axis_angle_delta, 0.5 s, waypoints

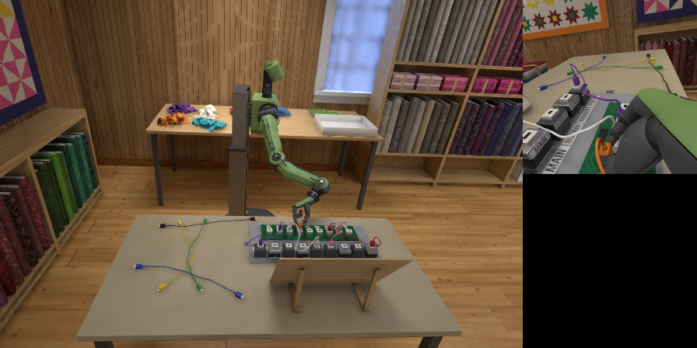R 275 -792 905, 1 -67 -74, -99 -8 6, 5, tips 14 33 124, 15 61 125, 6 45 63, -11 43 55. Base. Camera 120 -1997 1801, -3 88 -47, 100 7 6

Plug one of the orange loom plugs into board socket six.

position: 0.0 0.2 -0.8; rotation: 0.46 0.37 0.81 1.2; gripper: 0.0; thumb: 0.3 1.6 -0.6; index: 0.3 -1.6 -0.6; middle: 0.0 0.0 0.1; ring: 0.0 -0.1 0.1
base: 0.0 0.0 0.1
